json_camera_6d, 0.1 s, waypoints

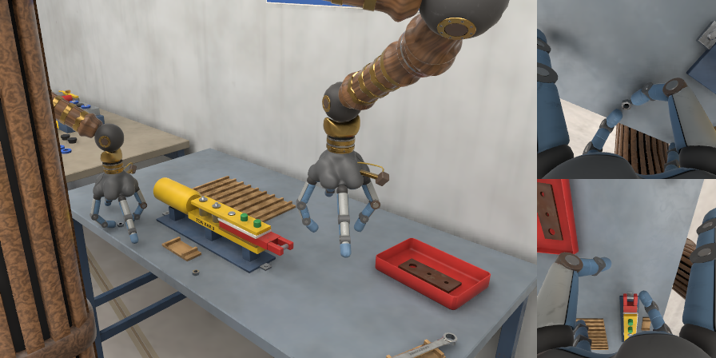R 153 103 1145, 0 92 39, -100 1 0, 79, tips 0 -50 179, 144 0 160, 0 49 179, -144 0 160. L -457 141 1572, 1 92 38, 86 -20 47, 29, tips 0 24 162, 146 0 157, 0 -24 163, -146 0 157. Base. Camera 735, 0 -92 -38
{"right": {"position": [0.153, 0.103, 1.145], "rotation": [0.005, 0.387, -0.922, -1.000, 0.006, -0.003], "gripper": 0.079, "thumb": [0.000, -0.050, 0.179], "index": [0.144, 0.000, 0.160], "middle": [0.000, 0.049, 0.179], "ring": [-0.144, 0.000, 0.160]}, "left": {"position": [-0.457, 0.141, 1.572], "rotation": [-0.514, -0.324, 0.794, 0.858, -0.200, 0.473], "gripper": 0.029, "thumb": [0.000, 0.024, 0.162], "index": [0.146, 0.000, 0.157], "middle": [0.000, -0.024, 0.163], "ring": [-0.146, 0.000, 0.157]}, "base": [0.000, 0.000, 0.000]}

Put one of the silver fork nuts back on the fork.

{"right": {"position": [0.153, 0.102, 1.145], "rotation": [0.005, 0.388, -0.922, -1.000, 0.006, -0.003], "gripper": 0.080, "thumb": [0.000, -0.050, 0.179], "index": [0.147, 0.000, 0.156], "middle": [0.000, 0.050, 0.179], "ring": [-0.146, 0.000, 0.157]}, "left": {"position": [-0.457, 0.144, 1.573], "rotation": [-0.513, -0.333, 0.791, 0.858, -0.201, 0.472], "gripper": 0.029, "thumb": [0.000, 0.024, 0.162], "index": [0.146, 0.000, 0.158], "middle": [0.000, -0.024, 0.163], "ring": [-0.147, 0.000, 0.157]}, "base": [0.000, 0.000, 0.000]}
